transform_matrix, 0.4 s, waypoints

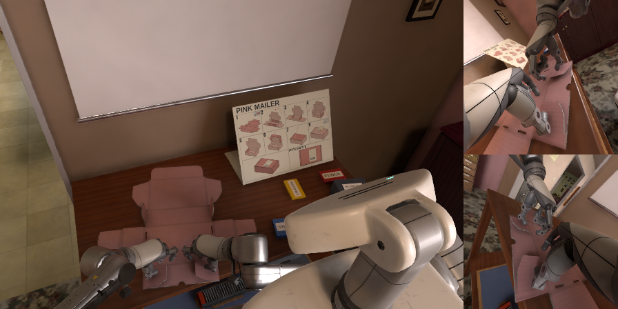R 457 106 778, 17 18 -97, 68 69 25, 25, tips 15 23 121, 17 81 123, 6 47 80, -10 44 71. L 481 207 778, 8 -24 -97, -32 91 -25, 25, tips 15 -23 121, 17 -80 124, 6 -47 80, -11 -43 71. Base. Camera -63 258 1745, 67 -30 -68, -36 -93 6
right matrix: -0.712 0.680 0.174 0.457 0.702 0.688 0.184 0.106 0.006 0.254 -0.967 0.778; gripper: 0.025; thumb: 0.015 0.023 0.121; index: 0.017 0.081 0.123; middle: 0.006 0.047 0.080; ring: -0.010 0.044 0.071
left matrix: -0.944 -0.320 0.083 0.481 -0.331 0.913 -0.240 0.207 0.001 -0.254 -0.967 0.778; gripper: 0.025; thumb: 0.015 -0.023 0.121; index: 0.017 -0.080 0.124; middle: 0.006 -0.047 0.080; ring: -0.011 -0.043 0.071
base: 0.000 0.000 0.000

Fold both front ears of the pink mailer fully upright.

right matrix: -0.761 0.633 0.142 0.451 0.648 0.740 0.180 0.083 0.008 0.229 -0.973 0.821; gripper: 0.027; thumb: 0.015 0.021 0.122; index: 0.016 0.081 0.123
left matrix: -0.965 -0.254 0.059 0.485 -0.261 0.939 -0.225 0.231 0.002 -0.232 -0.973 0.821; gripper: 0.027; thumb: 0.015 -0.021 0.122; index: 0.016 -0.080 0.124
